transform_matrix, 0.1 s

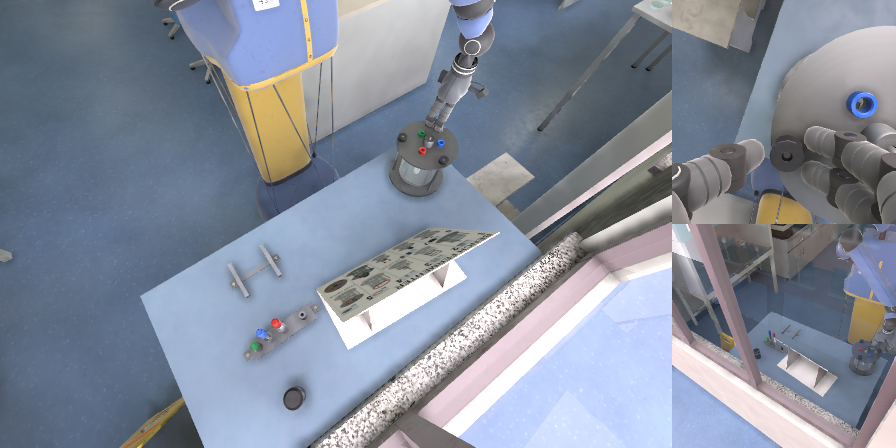R 560 289 194, -1 0 -100, 32 -95 0, 30, tips 0 -27 176, 15 26 178, -15 25 178. Base. Camera 962 -373 922, -35 24 -90, 55 83 0
matrix: 0.947 0.322 -0.012 0.560 0.322 -0.947 0.000 0.289 -0.011 -0.004 -1.000 0.194; gripper: 0.030; thumb: 0.000 -0.027 0.176; index: 0.015 0.026 0.178; middle: -0.015 0.025 0.178
base: 0.000 0.000 0.000

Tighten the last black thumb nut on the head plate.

matrix: 0.769 0.639 -0.009 0.559 0.639 -0.769 0.000 0.288 -0.006 -0.006 -1.000 0.194; thumb: 0.000 -0.028 0.176; index: 0.015 0.025 0.178; middle: -0.015 0.026 0.178
